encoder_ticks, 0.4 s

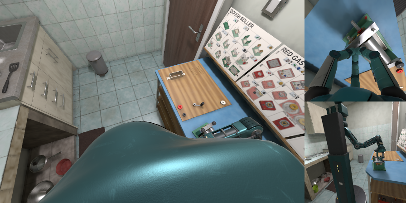R joints 91 27 87 -36 -93 -124, 9 -474 125, -1 0 -100, 91 42 -1, 0, tips 0 -7 152, 6 3 152, -6 4 151. Torso joints 756. Base. Camera 92 -25 812, 45 -16 -88, -34 -94 0
3081,2357,3035,1641,991,635,0,0,-7,152,6,3,152,-6,4,151,756,0,0,2048

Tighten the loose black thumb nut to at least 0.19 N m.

3103,2348,3070,1736,1072,451,38,0,-27,152,24,15,153,-24,14,153,756,0,0,2048
